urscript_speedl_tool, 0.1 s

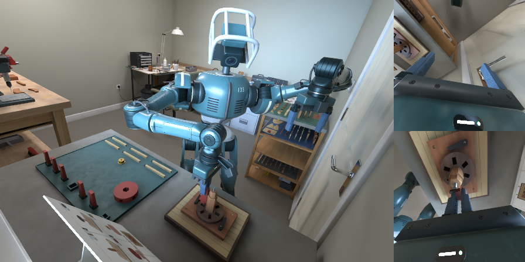R 74 453 454, 0 100 0, -56 0 -83, 9. L 418 255 595, 0 100 0, 99 0 11, 110. Base. Camera 575, 5 46 89, 99 -10 0

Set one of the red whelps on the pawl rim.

speedl(in_tool([0.011, -0.002, 0.015, 0.00, 0.00, 0.00]), a=5) # right
rq_move(255) # right
speedl(in_tool([0.000, 0.000, 0.000, 0.00, 0.00, 0.00]), a=5) # left
rq_move(0) # left
set_base([0.000, 0.000, 0.00])
